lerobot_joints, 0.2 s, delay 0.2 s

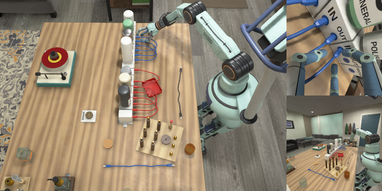R joints 57 67 72 -91 -46 110, 490 -509 48, 77 2 -64, 35 -85 40, 40, tips 0 -27 145, 24 15 147, -24 15 147. Torso joints 285. Base. Camera 462 810 1469, 1 -50 -87, -100 0 0
{"j1.pos": 56.7, "j2.pos": 66.7, "j3.pos": 72.3, "j4.pos": -91.0, "j5.pos": -45.9, "j6.pos": 109.6, "grip.pos": 28, "thumb_x.pos": 0.0, "thumb_y.pos": -27.0, "thumb_z.pos": 145.5, "index_x.pos": 24.2, "index_y.pos": 15.4, "index_z.pos": 146.6, "middle_x.pos": -24.2, "middle_y.pos": 14.5, "middle_z.pos": 146.6, "t1.pos": 285.2, "forward.pos": 0.0, "left.pos": 0.0, "turn_left.pos": 0.0}

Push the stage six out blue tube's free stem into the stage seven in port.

{"j1.pos": 56.9, "j2.pos": 65.3, "j3.pos": 73.4, "j4.pos": -91.3, "j5.pos": -46.0, "j6.pos": 109.9, "grip.pos": 39, "thumb_x.pos": 0.0, "thumb_y.pos": -37.9, "thumb_z.pos": 146.1, "index_x.pos": 30.2, "index_y.pos": 17.4, "index_z.pos": 146.6, "middle_x.pos": -29.7, "middle_y.pos": 17.4, "middle_z.pos": 146.3, "t1.pos": 285.2, "forward.pos": 0.1, "left.pos": 0.0, "turn_left.pos": 0.0}
